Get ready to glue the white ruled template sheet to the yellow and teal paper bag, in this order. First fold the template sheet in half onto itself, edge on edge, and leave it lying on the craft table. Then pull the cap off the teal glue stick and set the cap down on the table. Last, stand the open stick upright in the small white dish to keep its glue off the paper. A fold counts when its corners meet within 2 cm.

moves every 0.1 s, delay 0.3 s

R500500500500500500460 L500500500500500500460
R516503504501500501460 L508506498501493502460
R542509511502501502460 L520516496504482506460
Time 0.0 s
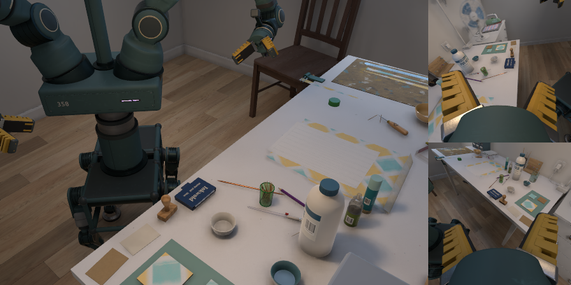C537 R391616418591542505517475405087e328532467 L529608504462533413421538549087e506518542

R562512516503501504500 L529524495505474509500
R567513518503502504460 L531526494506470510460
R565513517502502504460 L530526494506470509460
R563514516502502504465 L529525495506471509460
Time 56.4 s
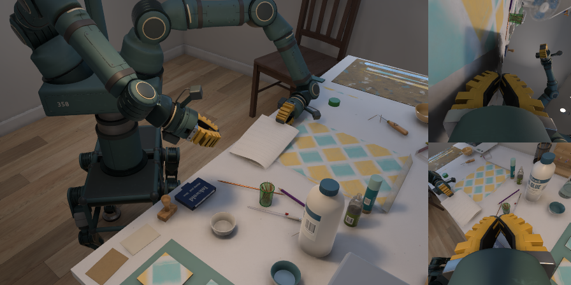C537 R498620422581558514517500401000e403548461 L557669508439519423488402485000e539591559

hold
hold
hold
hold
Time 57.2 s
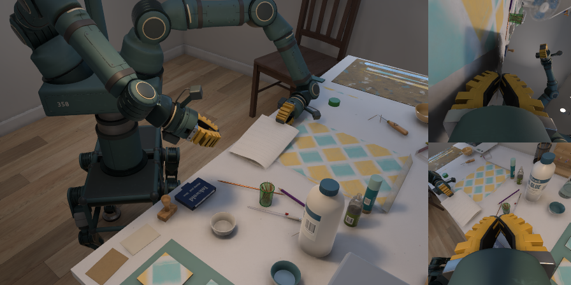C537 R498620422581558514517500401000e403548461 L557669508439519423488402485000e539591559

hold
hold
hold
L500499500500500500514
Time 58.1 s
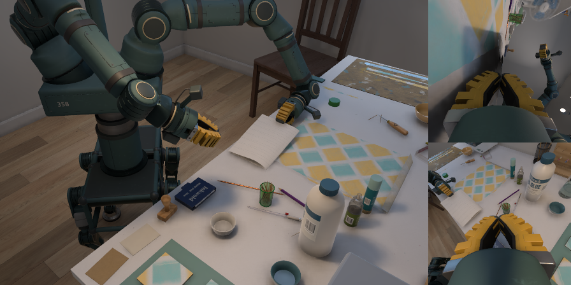C537 R498620422581558514517500401000e403548461 L557668508439519423488402485001e539591559

L512489510500498498500e498494507
L516481511501497495500e497484510
L517467501501494489500
L516458487502491484500
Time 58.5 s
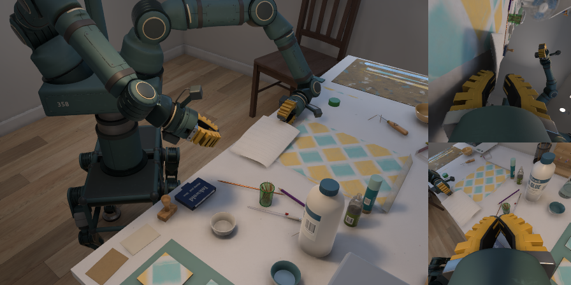C537 R498620422581558514517500401000e403548461 L559667510440519423488402485016e539591560

L514459473504488478500
L512468463506487475500
L509480453507487474500
L506491447509487474500e489463488
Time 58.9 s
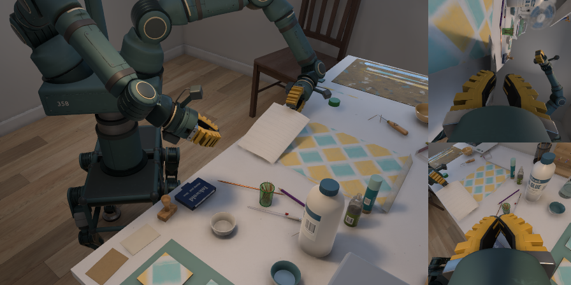C537 R498620422581558514517500401000e403548461 L566653509453531418472406480016e537576563

L505498447509487474500
L505499448509487474500
L503499457508489479500
L502500466507491483500
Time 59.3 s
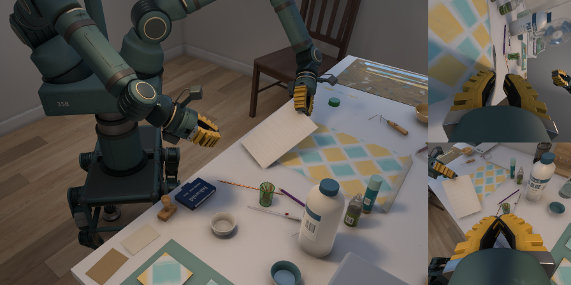C537 R498620422581558514517500401000e403548461 L569646489484553416445425463016e532556559

L503501472505493486500
L501502472505494487500
L501501474505494488500
L502498477505494488500
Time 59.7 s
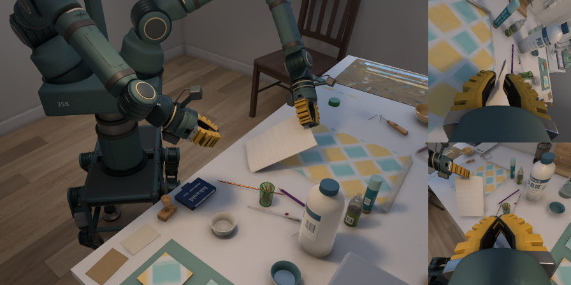C537 R498620422581558514517500401000e403548461 L570646472513562422433448448016e531553557

L505497479504493488500
L504498476504494488500
L505500468505492485500e510536478
Re501500500 L507501457507490480500e513534458
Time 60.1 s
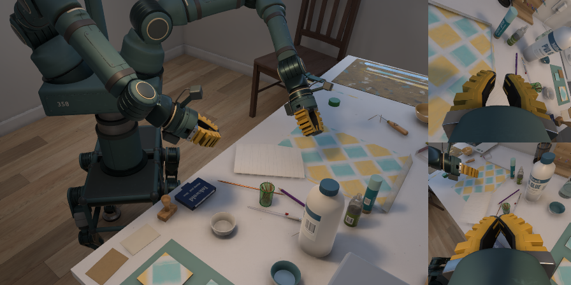C537 R498620422581558514517500401000e403548461 L571645461529563428429464439016e534575569

L511502450507490479500
L518506450506491482500
L526511454504494487500
L533516461502497493500
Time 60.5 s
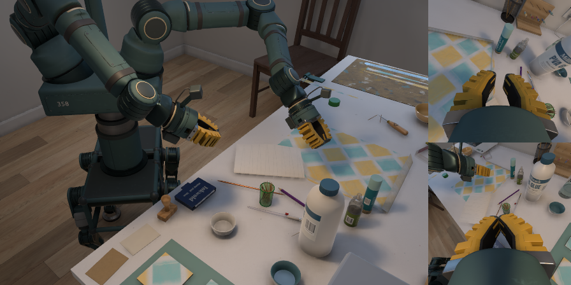C537 R498620422581558514517500401000e403548461 L573645447552559438431486429016e538592560

L527514473
L514507488
L503501498
L500499500500500500500
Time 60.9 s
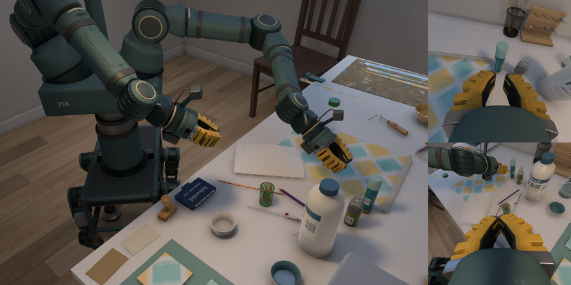C537 R498620422581558514517500401000e404548461 L585650429565553445436500423016e541601538

L500501500500500500532
L504506497
L509513493
L513518489
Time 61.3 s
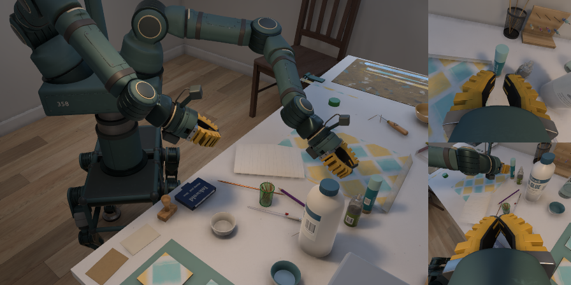C537 R498620422581558514517500401000e404548461 L586651427565553445436500423016e540602534

L514520489
L513517489
L513515489
L513514488
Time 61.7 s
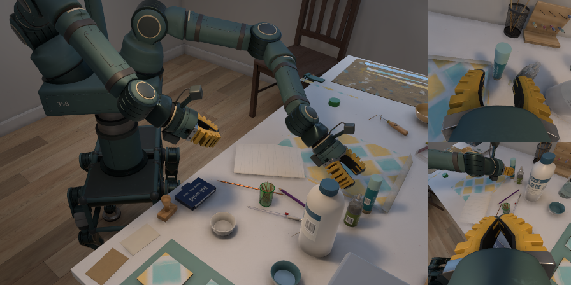C537 R498620422581558514517500401000e404548461 L590656424565553445436500424049e540605530

L514512488
L513511489
L513510490
L509508492
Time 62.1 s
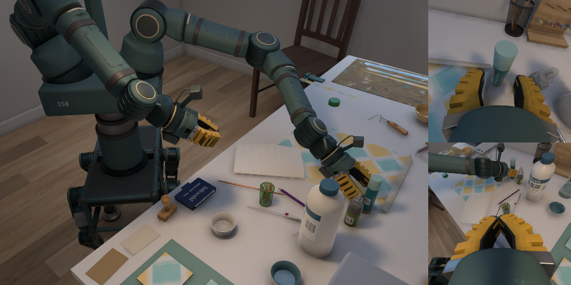C537 R498620422581558514517500401000e404548461 L596663419565553445436500424049e538609522

hold
L501500500
hold
L500500500500500500460
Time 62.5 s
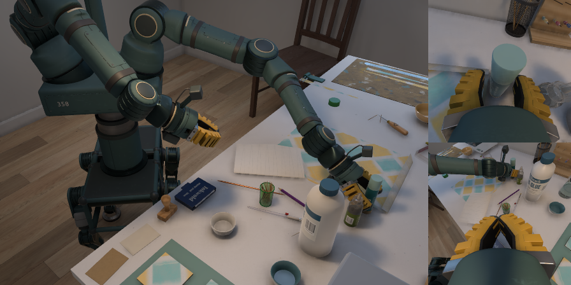C537 R498620422581558514517500401000e404548461 L601667415565553445436500424049e536612514

L500500499500500500460
L500500500500500500460
L500500500500500500460
L500500500500500500473
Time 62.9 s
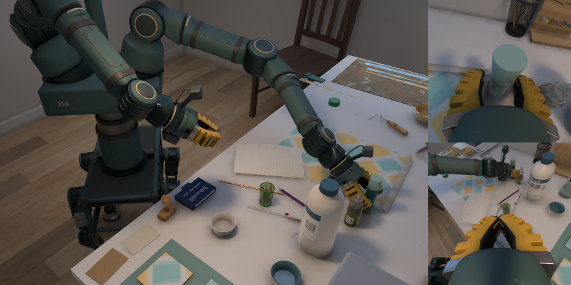C537 R498620422581558514517500401000e404548461 L601666415565553445436500424049e536612514

hold
hold
hold
R500500500500500500540 L497483503
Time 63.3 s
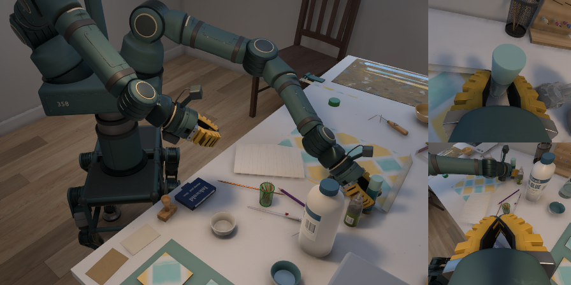C537 R498620422581558514517500401000e404548461 L601666415565553445436500424025e536612514

R500500500500500500540 L492466507500502500500
R500499501500500500540 L483460515500506500500e512472535
R500499500500500500540 L473465523500511500500e511472546
R500500500500500500540 L466471528500514500500e509471550
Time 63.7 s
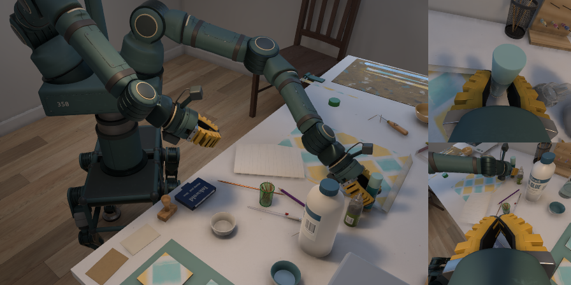C537 R499620422581558514517500401000e404548461 L600662416565553445435500424025e536611515

R500500500500500500523 L462474529500517500500e505468550
L457479527500521501500e502467546
L455480521500524501500
L453487513500526500500
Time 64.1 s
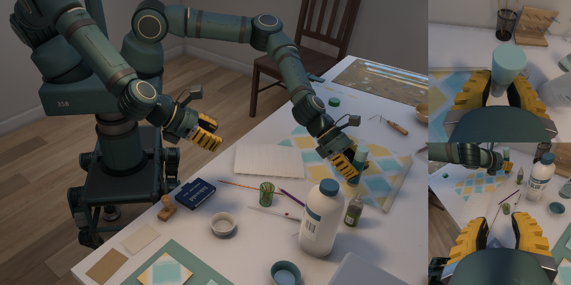C537 R498620422581558514517500402046e404548461 L588648425556553436424500435025e541599532

L453491506500527500500
L454496500500528500500
L456498496500528501500
L456499493500528501500
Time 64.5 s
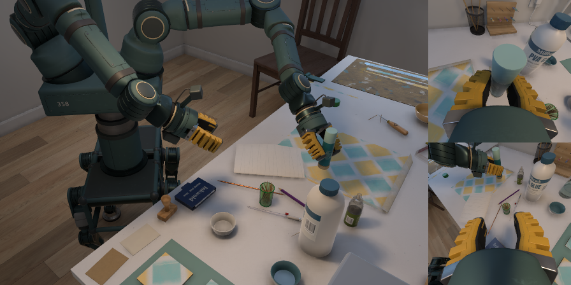C537 R498620422581558514517500401047e404548461 L570641433531553421407500463025e541585548

L456500491500528500500
L457501491500528500500
L458501492500528500500
L458500492500528500500
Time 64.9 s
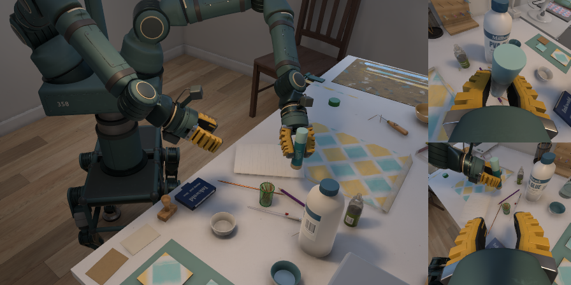C537 R498620422581558514517500401047e404548461 L551641431499553415400500501025e539571544

R502501500 L458500492501528500500
R516503503 L458500493501527500500
R530506505 L461501494500525500500
R536508507 L476501496500516501500
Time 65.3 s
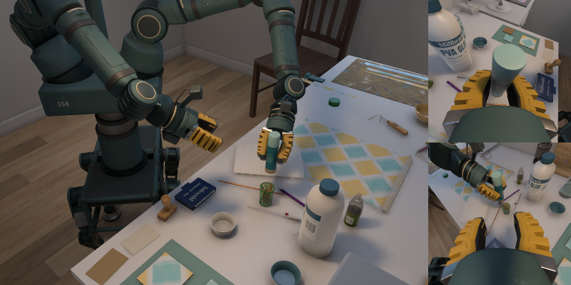C537 R498620422581558514517500401047e404548461 L534641428467553422408500540025e537563533

R533508506 L491500498
R528507505 L499499500500501500500
R523507504
R520507504 L500500500
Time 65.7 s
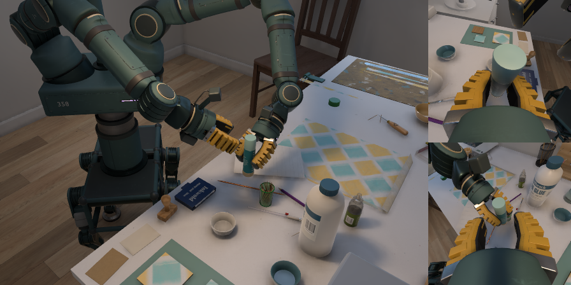C537 R510623424580558514517500402047e411553463 L521641426446553435423500564025e535562522

R519507503
R512504502
hold
hold
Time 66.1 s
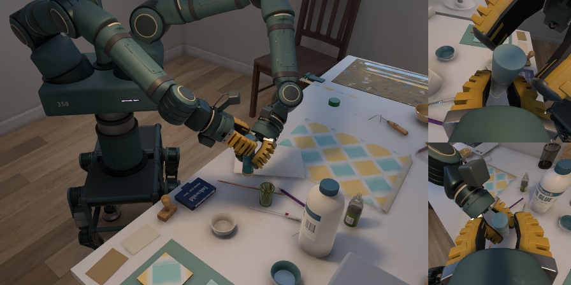C537 R520626426580558514517500402047e419561466 L521641426445553435423500564025e535561521

R500500500500500500460
R500500500500500500460
R500500500500500500460
hold
hold
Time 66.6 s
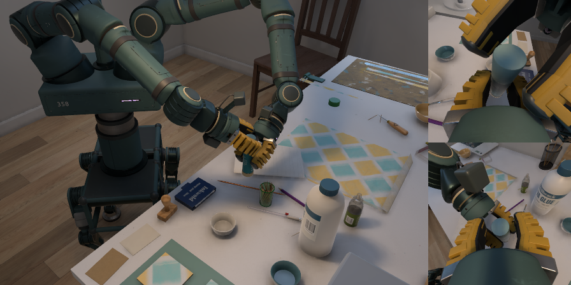C537 R522626426580558514517500402047e421564467 L521641426445553435423500564025e535562522

R500500500500500500468
hold
hold
hold
